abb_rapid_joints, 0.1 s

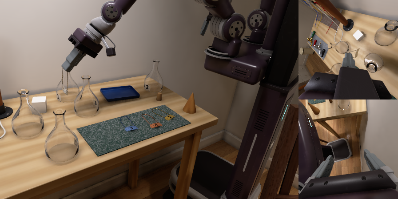R joints 4 -7 14 142 41 40 60, 266 -107 226, 1 42 -91, 99 -13 -5, 94. L joints 60 44 -3 99 -15 2 -44, 347 698 187, 30 55 -78, 12 -83 -54, 0. Torso joints 673. Base. Camera -332 1117 477, 55 -70 -45, -75 -65 10
T_ROB_R: MoveAbsJ [3.6,-6.7,13.9,142.1,41.3,39.5,59.8], vmax, fine, tool0;
T_ROB_R: g_MoveTo 94.0;
T_ROB_L: MoveAbsJ [60.4,44.0,-3.1,98.5,-15.3,1.8,-44.0], vmax, fine, tool0;
T_ROB_L: g_MoveTo 0.0;
Set_torso [672.9];
Set_base [0.0,0.0,0.0];

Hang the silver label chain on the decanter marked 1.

T_ROB_L: MoveAbsJ [56.7,47.7,-6.6,94.9,-2.0,4.8,-64.4], vmax, fine, tool0;
T_ROB_L: g_MoveTo 0.3;
